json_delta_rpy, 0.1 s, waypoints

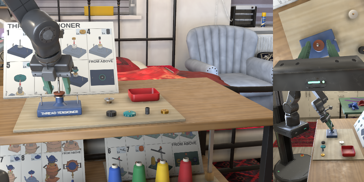R 526 22 82, 50 19 -85, 35 -94 0, 45. Camera -282 -607 328, 88 40 -24, 42 -91 0

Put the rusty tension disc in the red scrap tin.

{"arm": {"position": {"x": -0.2, "y": 0.1, "z": 0.1}, "grip": 0.01}}
